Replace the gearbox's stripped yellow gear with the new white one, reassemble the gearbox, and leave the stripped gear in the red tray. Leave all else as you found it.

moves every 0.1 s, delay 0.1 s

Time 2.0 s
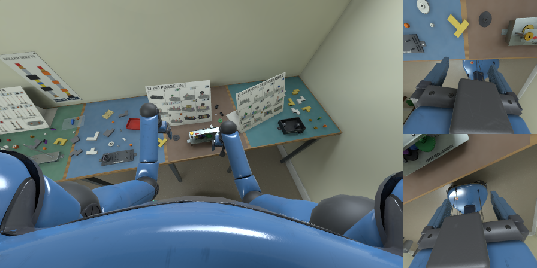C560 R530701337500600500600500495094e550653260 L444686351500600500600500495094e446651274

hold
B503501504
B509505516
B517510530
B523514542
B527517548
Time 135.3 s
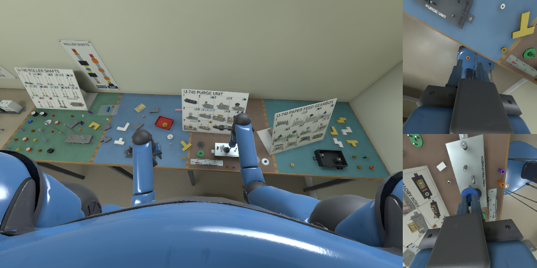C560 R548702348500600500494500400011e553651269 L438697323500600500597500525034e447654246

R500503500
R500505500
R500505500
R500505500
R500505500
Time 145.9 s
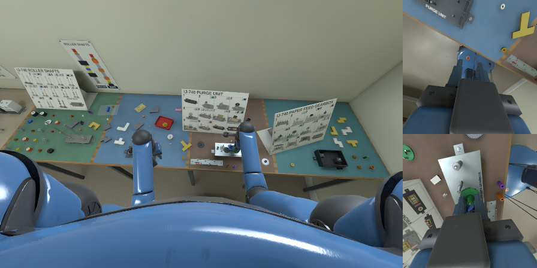C560 R555713344500600500494500400024e554652264 L438697323500600500597500525034e447654246

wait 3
R500486500
R502473499500500500508
R511477496
R522489492
R535496489
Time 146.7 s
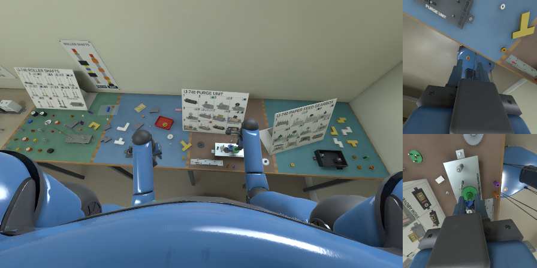C560 R560704342500600500494500400032e556652263 L438697323500600500597500525034e447654246

R545500486
R549505484
R548511484
R540523487
R530534490
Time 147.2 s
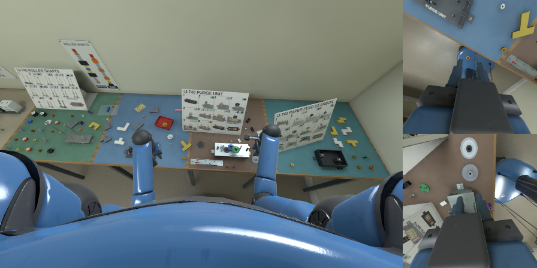C560 R585710334499600500494500400032e559653259 L438697323500600500597500525034e447654246

R517535494
R507529498
R502516500
hold
hold
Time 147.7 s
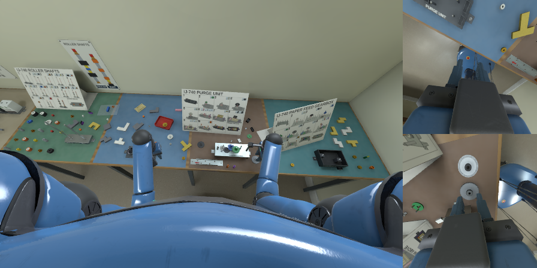C560 R590722332500600500494499400032e560653259 L438697323500600500597500525034e447654245

hold
hold
hold
R500511500
R500521500
R500522500
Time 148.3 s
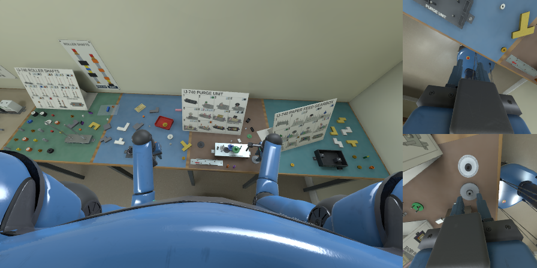C560 R590725332500600499494499400032e561653260 L438697323500600500597500525034e447654246

R500517500
R500509500
hold
hold
R500499500500500500468
hold
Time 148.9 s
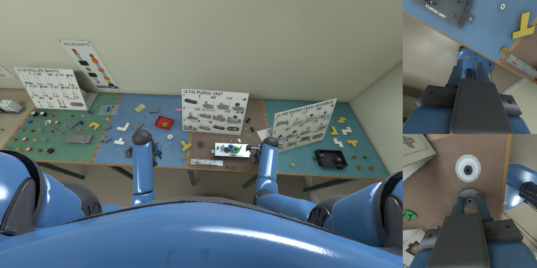C560 R590731333500600500494500400032e561652261 L438697323500600500597500525034e447654246

R500500500
hold
hold
hold
hold
hold
